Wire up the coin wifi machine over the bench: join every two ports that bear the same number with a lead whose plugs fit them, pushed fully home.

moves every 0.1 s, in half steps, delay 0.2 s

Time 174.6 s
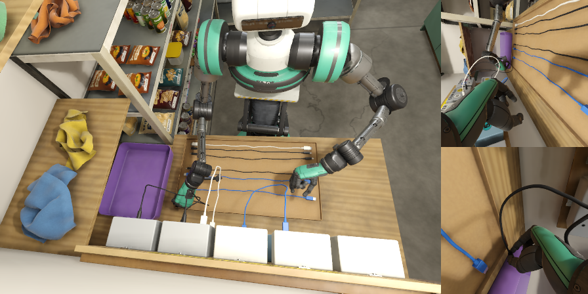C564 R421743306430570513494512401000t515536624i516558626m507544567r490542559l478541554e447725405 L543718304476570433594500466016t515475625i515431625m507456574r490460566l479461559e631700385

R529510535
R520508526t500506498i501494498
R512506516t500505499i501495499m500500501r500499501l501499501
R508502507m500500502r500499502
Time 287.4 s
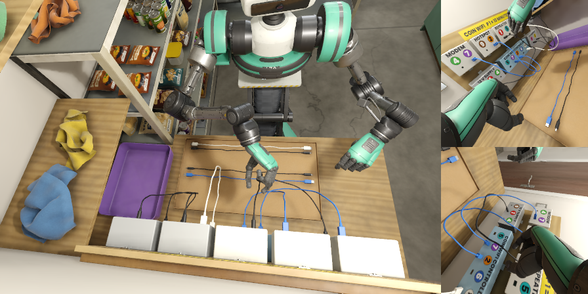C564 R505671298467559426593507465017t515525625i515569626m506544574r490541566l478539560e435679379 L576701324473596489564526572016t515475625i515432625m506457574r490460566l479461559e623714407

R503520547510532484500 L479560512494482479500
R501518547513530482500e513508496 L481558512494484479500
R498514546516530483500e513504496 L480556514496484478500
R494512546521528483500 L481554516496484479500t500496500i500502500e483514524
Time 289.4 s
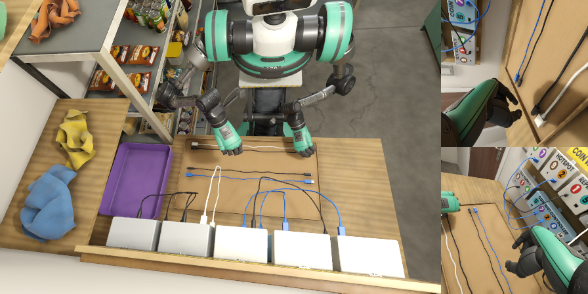C564 R487693341501600506548505412017t515525625i515569626m506544574r490541566l478539560e418691402 L563744355561578488517501598003t515466624i516440625m506457574r490460565l479461559e605728431

hold
R498500501
hold
R504500498500502496500
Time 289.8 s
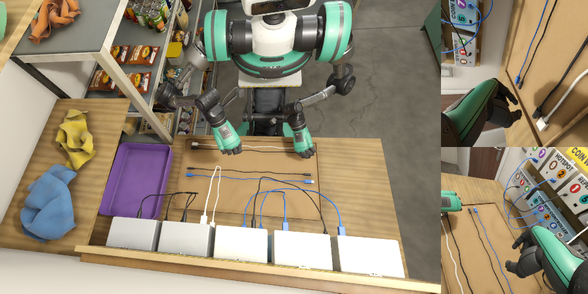C564 R486693341502600506548505412017t515525625i515569626m506544574r490541566l478539560e417691402 L562743352557581486522501598003t515467624i516440626m506457574r490460566l478461560e606727430

R512500496498504492500
R525500492500506487500
R539500489499510480500
R549504487497512477500
R551508486496514478500
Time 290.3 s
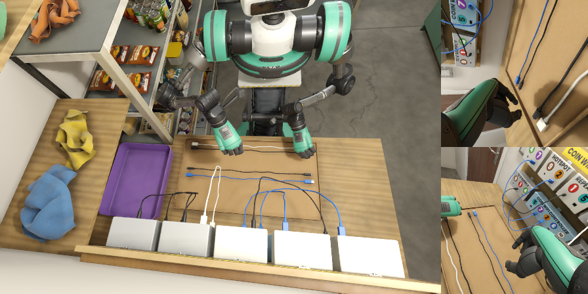C564 R489693341508600506546502411017t515525625i515569626m506544574r490541566l478539560e419693402 L562743352557581486522501598003t515467624i516440626m506457574r490460566l478461560e606727430

R552514488495514485500
R553520489491514491500
R552526492489514496500
R548528494491512500500
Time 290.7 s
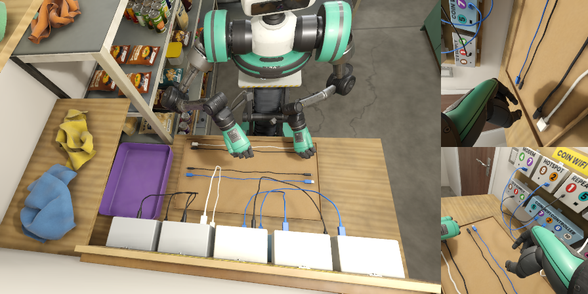C564 R500695338523597503537494407017t515525625i515569626m506544574r490541566l478539560e423698401 L562743352557581486522501598003t515467624i516440626m506457574r490460566l478461560e606727430

R538522497492510502500
R528514497494508501500
R515506499
R504502500
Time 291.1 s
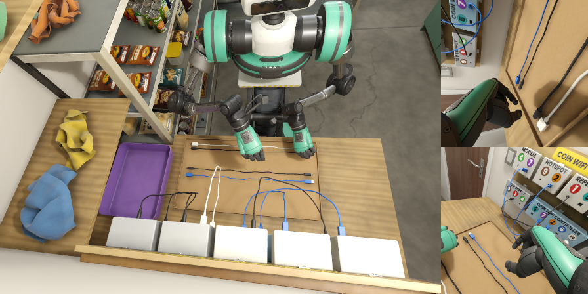C564 R510700336524597494528488405017t515525625i515569626m506544574r490541566l478539560e429702399 L562743352557581486522501598003t515467624i516440626m506457574r490460566l478461560e606727430

hold
hold
hold
Re516520505
Re542544513
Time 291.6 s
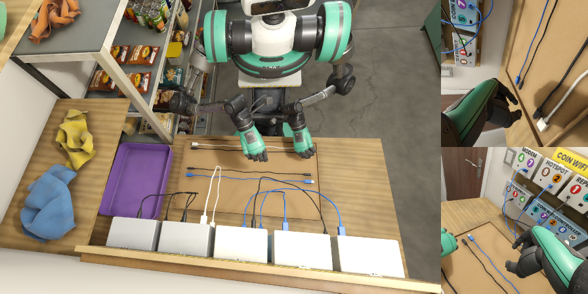C564 R512701336524597493526486405017t515525625i515569626m506544574r490541566l478539560e430703398 L562743352557581486522501598003t515467624i516440626m506457574r490460566l478461560e606727430

Re562558516
Re570558519
Re577554520
Re580546521
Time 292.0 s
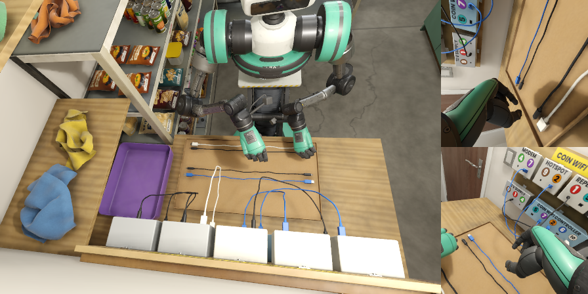C564 R512701336524597493526486405017t515525625i515569626m506544574r490541566l478539560e438710400 L562743352557581486522501598003t515467624i516440626m506457574r490460566l478461560e606727430

R503500501e582540522
Re584534521
Re561522515
hold
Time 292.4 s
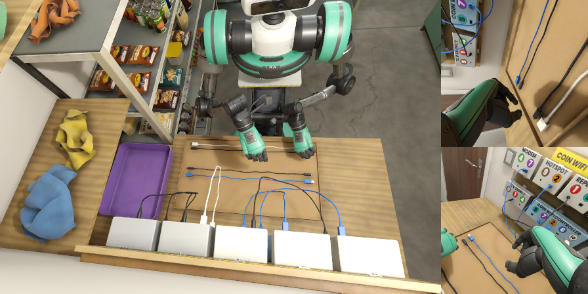C564 R512701336524597493526486405017t515525625i515569626m506544574r490541566l478539560e455720405 L562743352557581486522501598003t515467624i516440626m506457574r490460566l478461560e606727430

hold
hold
R481508498499500503500t500506500i500493500e473498504
R462518496499500507500e446494509
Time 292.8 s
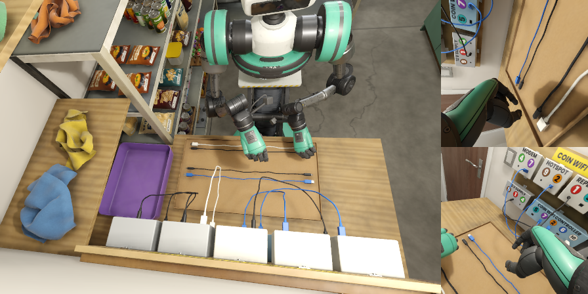C564 R512701336524597493526486405017t515525625i515569626m506544574r490541566l478539560e463723407 L562743352557581486522501598003t515467624i516440626m506457574r490460566l478461560e606727430

R440530496499502512500t500506500i501493500e439498521
R423538498498502514500t500502499i501496499
R412548499495502518500t500508498i501491498m500500499r500500499l500500499
R407554501494502519500t500502500i500499500m500500501r499500500l501500500
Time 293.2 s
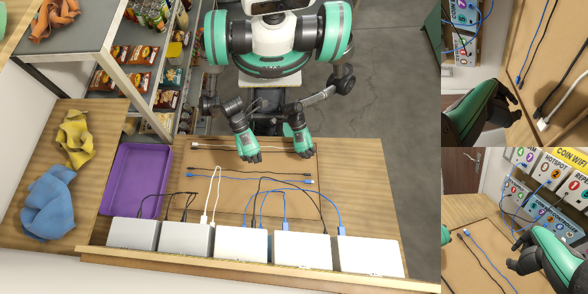C564 R505705335519598492526487404008t515530625i515563626m506544574r490541566l478539560e454722409 L562743352557581486522501598003t515467624i516440626m506457574r490460566l478461560e606727430

R406558509491502518500
R408560512489504519500m500500501r500500501
R411564513488508521500
R413564514487510524500
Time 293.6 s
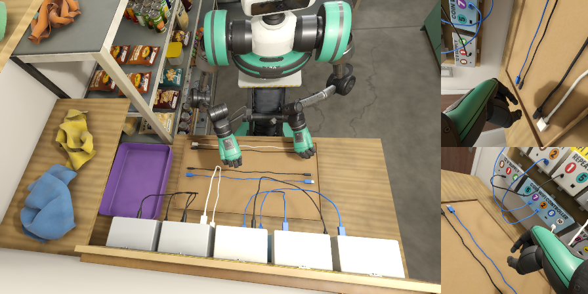C564 R485716335506599487527486405003t515534624i516559625m506544574r490540566l479539559e442723422 L562743352557581486522501598003t515467624i516440626m506457574r490460566l478461560e606727430

R418560514489512528500e490498579
R424556513494516532500e506502562
R437548509496520533500
R449538505499522534500
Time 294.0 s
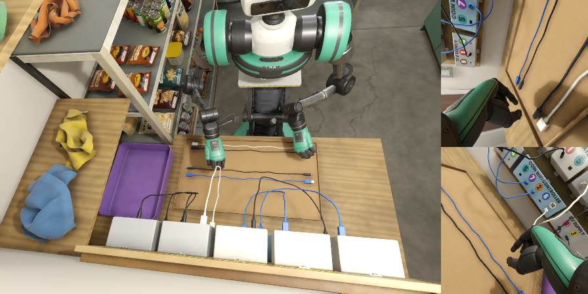C564 R466729337488597479523482404004t515533625i516560626m506544575r490540566l479539560e434722441 L562743352557581486522501598003t515467624i516440626m506457574r490460566l478461560e606727430

R457530503501524533500
R461526506503524534500
R464522513505524533500
R469518518505522529500
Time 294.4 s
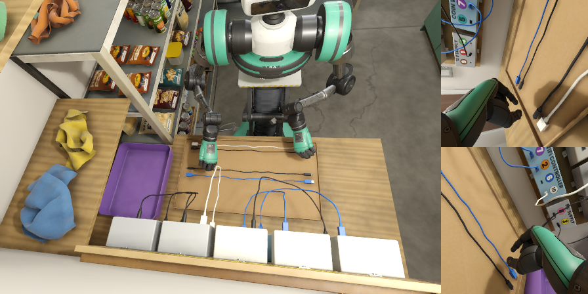C564 R453738339462591481512485402004t515533625i516560626m506544575r490540566l479539560e436723446 L562743352557581486522501598003t515467624i516440626m506457574r490460566l478461560e606727430

R481510512504514518500
hold
R500500500
hold
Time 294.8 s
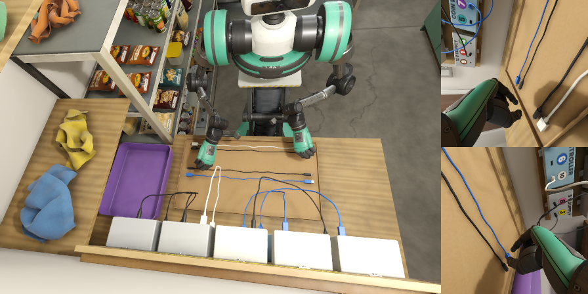C564 R445742342443582491500489401004t515533625i516560626m506544575r490540566l479539560e438724445 L562743352557581486522501598003t515467624i516440626m506457574r490460566l478461560e606727430

hold
hold
Re510504502
Re529512508
Re544518512
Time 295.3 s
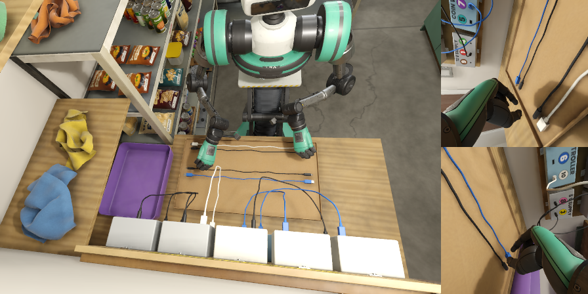C564 R445742342443582492500490401004t515533625i516560626m506544575r490540566l479539560e438724445 L562743352557581486522501598003t515467624i516440626m506457574r490460566l478461560e606727430

Re538514508
hold
hold
R497500504501502502500
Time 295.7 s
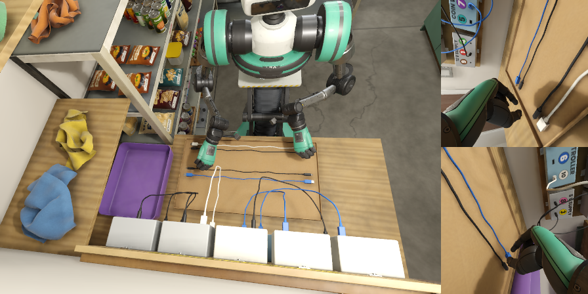C564 R445742342443582492499490401004t515533625i516560626m506544575r490540566l479539560e445727447 L562743352557581486522501598003t515467624i516440626m506457574r490460566l478461560e606727430

R484506526504510513500
R472512552508516525500
R468512580510514524500
R468510598511510517500
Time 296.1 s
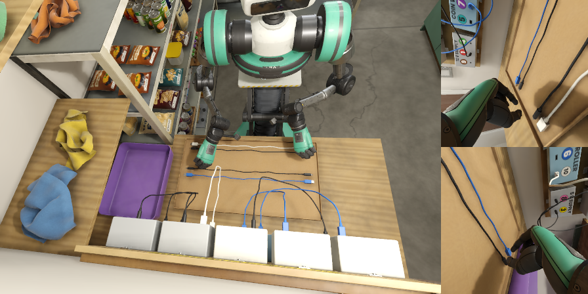C564 R443743346438578496495492400004t515533625i516560626m506544575r490540566l479539560e446727448 L562743352557581486522501598003t515467624i516440626m506457574r490460566l478461560e606727430

R473508603509504509500
R480508595507502505500
R487512573505500502500
R491516549504500500500
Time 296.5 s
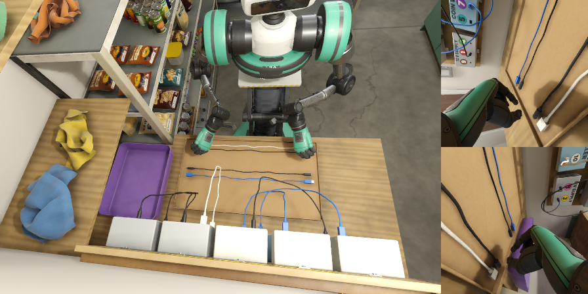C564 R436745366430571505491497400004t515533625i516560626m506544575r490540566l479539560e442722464 L562743352557581486522501598003t515467624i516440626m506457574r490460566l478461560e606727430

R495512525
hold
hold
hold
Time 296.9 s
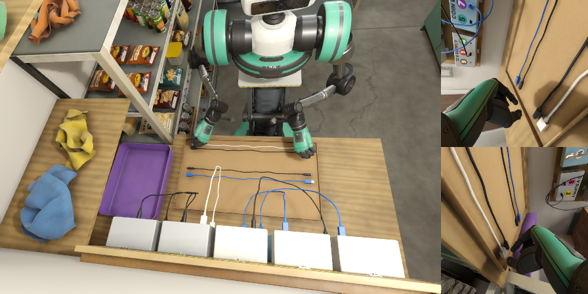C564 R435747375429571506491499400004t515533625i516560626m506544575r490540566l479539560e440715475 L562743352557581486522501598003t515467624i516440626m506457574r490460566l478461560e606727430

hold
L499502507500498496500
L497506517500494491500
L495510529497488486500
L493516539497484481500e470510520
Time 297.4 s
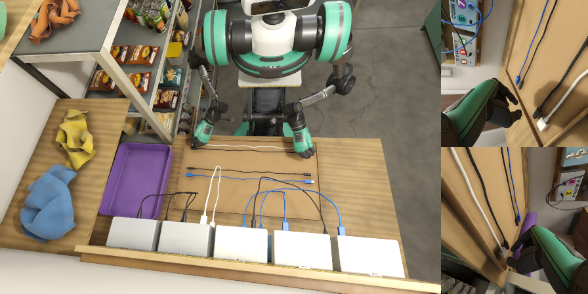C564 R435747375429571506491500400004t515533625i516560626m506544575r490540566l479539560e440715475 L562743352558580487521501598003t515467624i516440626m506457574r490460566l478461560e606727430

L494516541498486483500e463512534
L495516536500490487500e465508542
L498512523501494493500e475504535
L500508513e486500525
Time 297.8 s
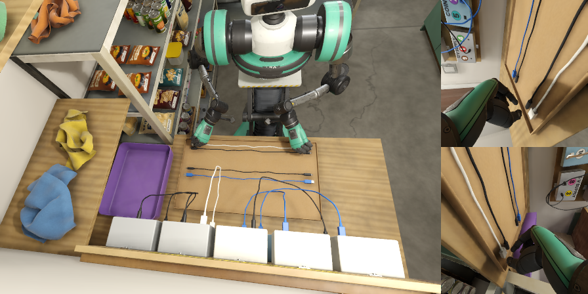C564 R435747375429571506491500400004t515533625i516560626m506544575r490540566l479539560e440715475 L561746360568573491512501599003t515467624i516440626m506457574r490460566l478461560e600729434

Le494500514
hold
hold
hold
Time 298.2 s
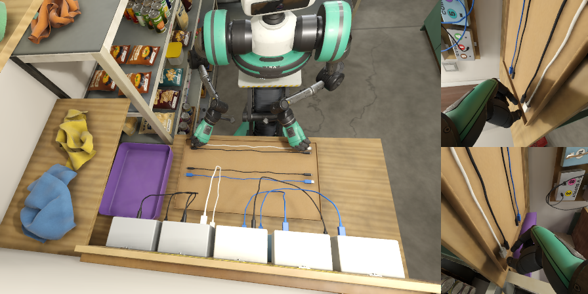C564 R435747375429571506491500400004t515533625i516560626m506544575r490540566l479539560e440715475 L561748363570571493510500600003t515467624i516440626m506457574r490460566l478461560e597730440

hold
R513502498 L488504504e484502512
R523506497 L479510506500502500500e470504524
R523512497 L479514506e476502519
R515516499 L485516505499502498500e490500507
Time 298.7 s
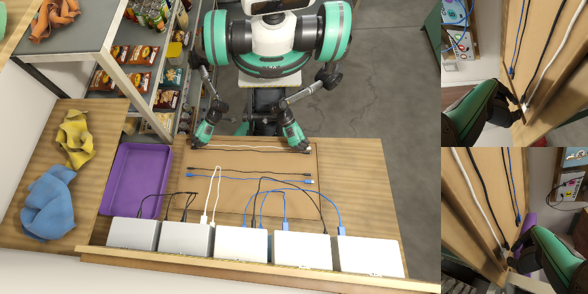C564 R436748375429571506491500400004t515533625i516560626m506544575r490540566l479539560e441716475 L560748364570571493510500600003t515467624i516440626m506457574r490460566l478461560e595730440

R508516498 L492516502
R502516499 L497518499
R500514500 L500516500
R500512500 L500512500
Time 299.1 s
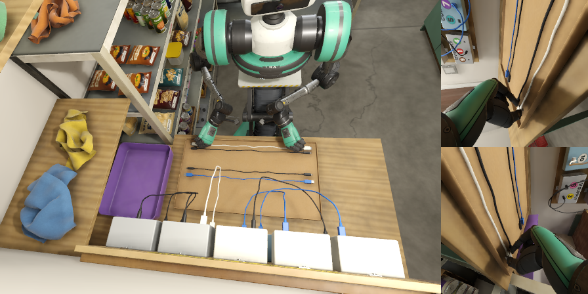C564 R439751374429570506490500400004t515533625i516560626m506544575r490540566l479539560e443717474 L557752364571570492511500599003t515467624i516440626m506457574r490460566l478461560e592730443

R501506497 L499506498
R500502496t499498500i499502500 L500500496t500503500i500497500
R499500494t499494500i499506500 L499498494t500506500i499494500
R499500494 L498500492
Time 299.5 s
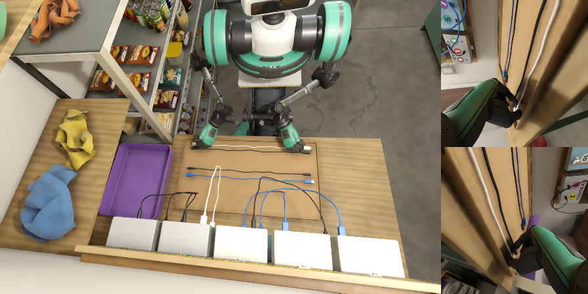C564 R439753374429571506491500400004t515533625i516560626m506544575r490540566l479539560e443717474 L557754364570570492511500599004t515467624i516439626m506457574r490460566l478461560e592730443

R499498494t500496500 L499500494
R499500494i500502500 L501500493
hold
R500500500t500501500i500500499 L500500500t500499500i500501500
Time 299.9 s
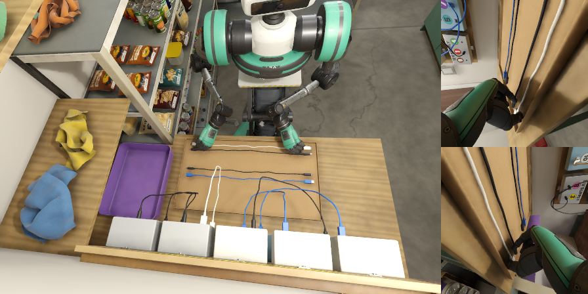C564 R439753373429571506491500400012t515527625i515565626m506544575r490540566l479539560e443718473 L557754363570571492511500599012t515472624i515434626m506457574r490460566l478461560e592730442

R501498506i500499500 L501498506
R501498511 L502498513
R500498509
hold
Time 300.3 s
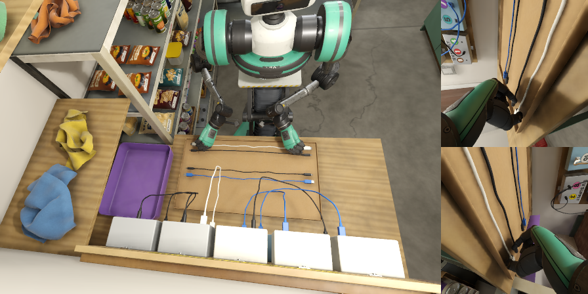C564 R439753373429571506491500400012t515528625i515565625m506544575r490540566l479539560e443718473 L557754363570571492511500599011t515472624i515435626m506457574r490460566l478461560e592730442

Lt500501500
hold
hold
R494500501 L508500498
